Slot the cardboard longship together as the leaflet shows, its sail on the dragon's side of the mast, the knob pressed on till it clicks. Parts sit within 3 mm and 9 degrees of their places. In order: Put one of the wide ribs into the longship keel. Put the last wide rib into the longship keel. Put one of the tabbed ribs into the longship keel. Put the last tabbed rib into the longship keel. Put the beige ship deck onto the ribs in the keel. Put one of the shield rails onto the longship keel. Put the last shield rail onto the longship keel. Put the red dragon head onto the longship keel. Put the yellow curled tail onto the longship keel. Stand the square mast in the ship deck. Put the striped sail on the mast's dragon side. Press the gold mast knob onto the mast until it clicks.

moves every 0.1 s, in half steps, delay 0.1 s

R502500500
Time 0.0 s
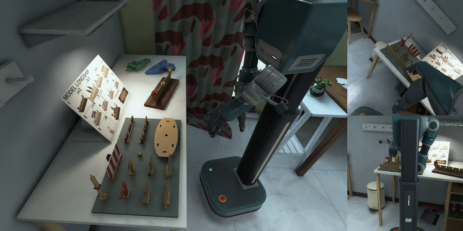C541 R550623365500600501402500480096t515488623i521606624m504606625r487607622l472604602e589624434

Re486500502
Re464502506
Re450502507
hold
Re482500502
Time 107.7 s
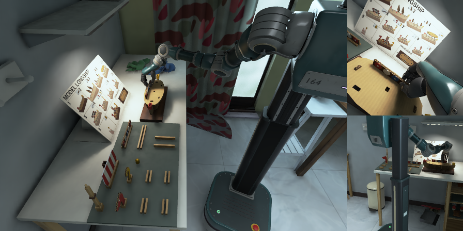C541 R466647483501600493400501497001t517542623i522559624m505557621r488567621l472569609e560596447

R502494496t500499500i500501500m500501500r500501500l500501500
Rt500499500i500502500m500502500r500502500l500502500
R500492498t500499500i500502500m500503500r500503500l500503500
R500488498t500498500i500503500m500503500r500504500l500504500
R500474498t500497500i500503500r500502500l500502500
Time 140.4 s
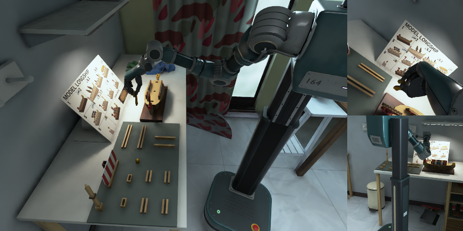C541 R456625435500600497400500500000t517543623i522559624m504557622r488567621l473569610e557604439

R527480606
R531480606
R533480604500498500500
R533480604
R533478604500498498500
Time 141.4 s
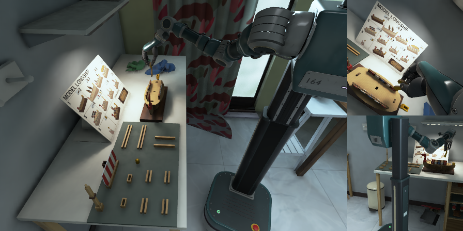C541 R471615491501600495400501496000t517543623i522559624m504557622r488567621l473569610e563587454

R531512596e468458520
R529528584e466462518
R519542554500498500500
R510542524
R504528504
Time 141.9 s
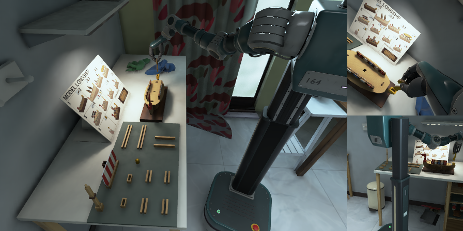C541 R478621511501600493400501495000t517543623i522559624m504557622r488567621l473569610e556579457

hold
hold
hold
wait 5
R500496494
hold
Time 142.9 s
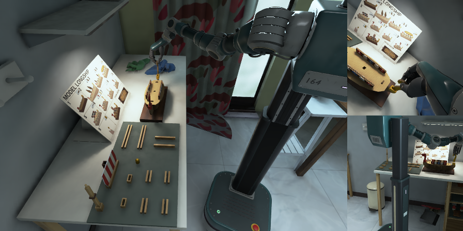C541 R478624512502600494400501495000t517543623i522559624m504557622r488567621l473569610e555580457

R500498494
hold
R502498496
hold
hold
R502498496
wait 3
R502502496
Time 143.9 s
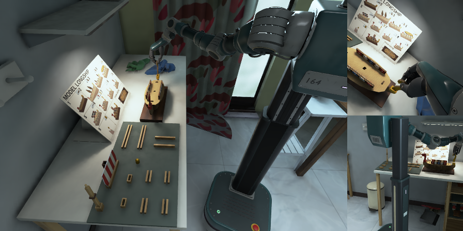C541 R478623511502600494400501495000t517543623i522559624m504557622r488567621l473569610e555580457

R502506496502498502500
R502510496
R502510498
R502510498
R502510496
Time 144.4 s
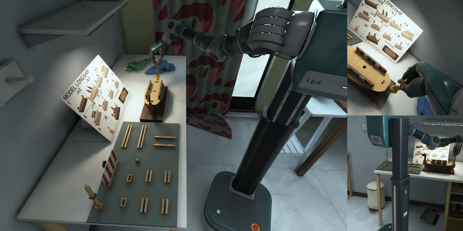C541 R478626512501600495400500494000t517543623i522559624m504557622r488567621l473569610e555581456

R502516496
R502522496
R502522496
R500520496
hold
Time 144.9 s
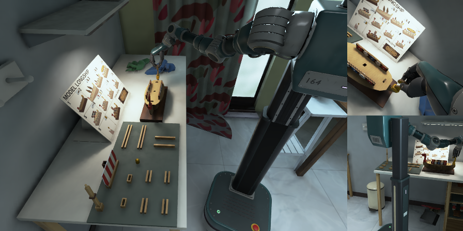C541 R478631512501600495400500494000t517543623i522559624m504557622r488567621l473569610e554582456

R502502496
hold
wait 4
Rt500509497i500496499m500496499
R502496496t500501500i500499500m500499500
Rt500499500i500501500m500501500r500501500l500501500
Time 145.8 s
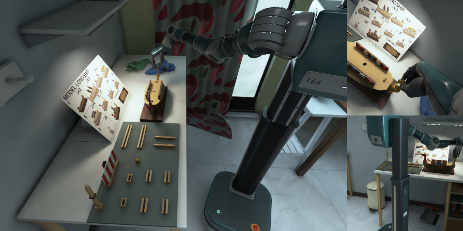C541 R478632512501600495400500494002t517542623i522560624m504557622r488567621l473569610e554583455

R502496496t500499500i500502500m500502500r500502500l500502500
R500492496t500499500i500502500m500502500r500503500l500503500
R500486496t500498500i500503500m500503500r500504500l500504500
R500472496t499487500i500508500m500509501r500507500l500506500
R500458488t499487501i500508501m500509502r500504500l500504500
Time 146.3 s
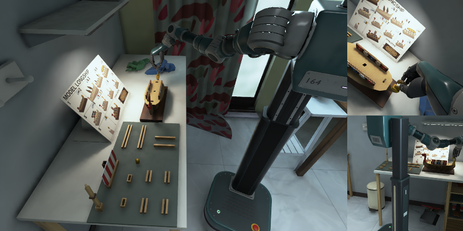C541 R478630511501600495400500494008t517539624i522563624m504561622r488571621l473573610e554582456

R494454460t499489501i499505501m500506502r500501500l500500499
R489460426i499500501r500497500l500497500
R483472402t499497500m500500501r500496500l500496500
R479482392500502502500r500496500
R477494388500502500500e516548468
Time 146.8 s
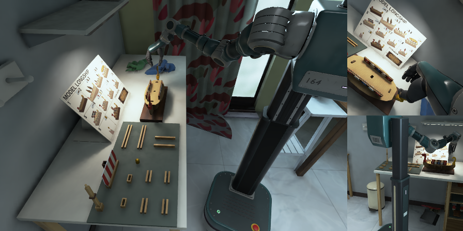C541 R475621497501600495400500494028t515526625i521569626m504569625r488571621l473572609e561587454

R477498388500502500500
R477500388
R479498388500502500500
R479498388
R477498388
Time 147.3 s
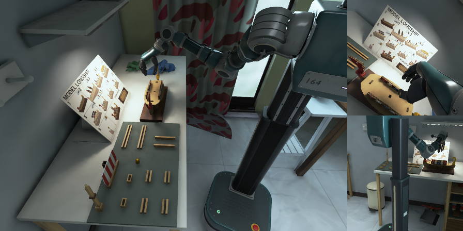C541 R469620468500600496400500496029t515525624i521569626m504569625r488569621l473572609e566598446

R477500388500502500500
R479500388e482528468
R479500390e476528468
R477498388500502500500
R477498388
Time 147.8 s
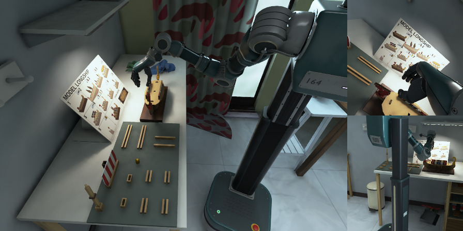C541 R463621440500600497400500497029t515525624i521569626m504569625r488569621l473572609e563605439

R477498388
R477500390500500500500
R479500390502502500500
R479500388
R479498388
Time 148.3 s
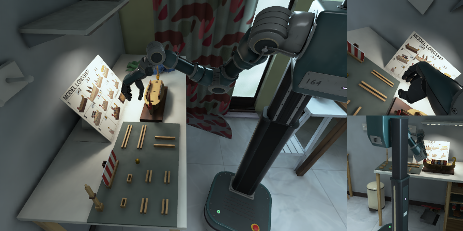C541 R457621412500600498400500499029t515525624i521569626m504569625r488569621l473572609e554610431

R477498388500502500500
R477498388
R479500390
R479500390500502502500
R479500390
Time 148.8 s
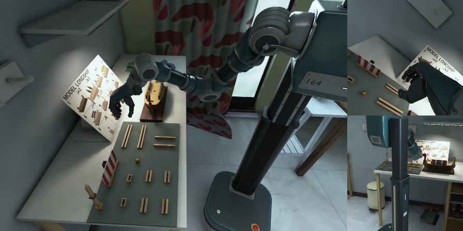C541 R451621384500600498400500501029t515525624i521569626m504569625r488569621l473572609e541612420

R479498390500502500500
R479500390
R479498390
R479498390500502500500
R481498392
